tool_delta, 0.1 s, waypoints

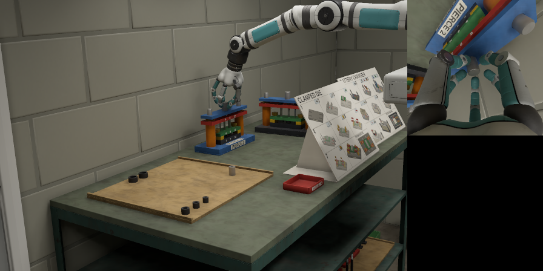R 68 359 2051, -27 93 26, -67 -38 64, 38, tips 0 -27 146, 26 -8 146, 16 21 146, -16 22 146, -25 -8 146. Base. Camera 544, -1 23 97, 100 4 0

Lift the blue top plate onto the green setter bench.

R500498504500500500501t500501499i500500500m500500500r500500500l500500500 B499499500
